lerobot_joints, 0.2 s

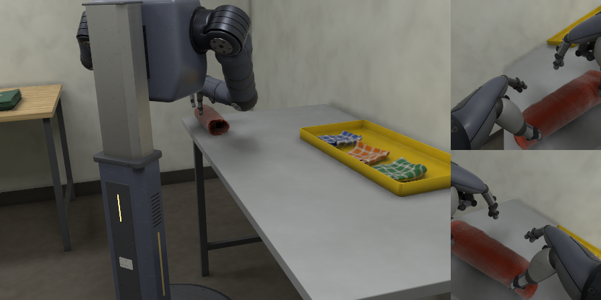R joints 44 -9 -75 84 -16 -114 105, 512 80 102, 34 -5 -94, 72 -63 29, 92, tips 15 -7 124, 24 101 125, 6 101 125, -10 41 66, -21 39 60. L joints 59 47 -73 77 118 -40 -48, 608 168 102, 2 -34 -94, -58 76 -29, 92, tips 15 7 124, 23 -100 125, 7 -100 126, -10 -40 66, -21 -39 59. Torso joints 731. Base. Camera -1071 -817 530, 84 45 -32, 46 -89 -4
{"right_j1.pos": 43.8, "right_j2.pos": -8.5, "right_j3.pos": -74.8, "right_j4.pos": 84.1, "right_j5.pos": -16.0, "right_j6.pos": -114.1, "right_j7.pos": 104.6, "right_grip.pos": 96, "right_thumb_x.pos": 15.0, "right_thumb_y.pos": -6.6, "right_thumb_z.pos": 124.4, "right_index_x.pos": 24.0, "right_index_y.pos": 100.5, "right_index_z.pos": 125.5, "right_middle_x.pos": 6.4, "right_middle_y.pos": 100.6, "right_middle_z.pos": 125.1, "right_ring_x.pos": -9.8, "right_ring_y.pos": 40.5, "right_ring_z.pos": 66.1, "right_little_x.pos": -21.2, "right_little_y.pos": 39.0, "right_little_z.pos": 59.5, "left_j1.pos": 59.4, "left_j2.pos": 46.6, "left_j3.pos": -73.0, "left_j4.pos": 76.8, "left_j5.pos": 117.7, "left_j6.pos": -40.3, "left_j7.pos": -47.9, "left_grip.pos": 96, "left_thumb_x.pos": 14.9, "left_thumb_y.pos": 7.2, "left_thumb_z.pos": 123.9, "left_index_x.pos": 23.4, "left_index_y.pos": -100.0, "left_index_z.pos": 125.2, "left_middle_x.pos": 6.6, "left_middle_y.pos": -100.2, "left_middle_z.pos": 125.5, "left_ring_x.pos": -9.6, "left_ring_y.pos": -40.4, "left_ring_z.pos": 65.7, "left_little_x.pos": -21.4, "left_little_y.pos": -39.4, "left_little_z.pos": 59.1, "t1.pos": 731.0, "forward.pos": 0.0, "left.pos": 0.0, "turn_left.pos": 0.0}

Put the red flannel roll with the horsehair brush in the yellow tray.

{"right_j1.pos": 45.0, "right_j2.pos": -7.4, "right_j3.pos": -79.2, "right_j4.pos": 81.8, "right_j5.pos": -11.9, "right_j6.pos": -112.1, "right_j7.pos": 110.0, "right_grip.pos": 96, "right_thumb_x.pos": 15.4, "right_thumb_y.pos": -7.4, "right_thumb_z.pos": 123.8, "right_index_x.pos": 23.8, "right_index_y.pos": 101.4, "right_index_z.pos": 124.9, "right_middle_x.pos": 6.2, "right_middle_y.pos": 101.0, "right_middle_z.pos": 125.0, "right_ring_x.pos": -9.8, "right_ring_y.pos": 40.5, "right_ring_z.pos": 66.2, "right_little_x.pos": -20.9, "right_little_y.pos": 39.2, "right_little_z.pos": 59.4, "left_j1.pos": 56.7, "left_j2.pos": 45.2, "left_j3.pos": -72.4, "left_j4.pos": 74.5, "left_j5.pos": 118.6, "left_j6.pos": -39.3, "left_j7.pos": -51.3, "left_grip.pos": 96, "left_thumb_x.pos": 15.1, "left_thumb_y.pos": 7.4, "left_thumb_z.pos": 124.0, "left_index_x.pos": 23.4, "left_index_y.pos": -100.2, "left_index_z.pos": 125.1, "left_middle_x.pos": 6.6, "left_middle_y.pos": -100.1, "left_middle_z.pos": 125.6, "left_ring_x.pos": -9.6, "left_ring_y.pos": -40.3, "left_ring_z.pos": 65.5, "left_little_x.pos": -20.8, "left_little_y.pos": -39.7, "left_little_z.pos": 58.4, "t1.pos": 730.7, "forward.pos": 0.0, "left.pos": 0.0, "turn_left.pos": 0.0}
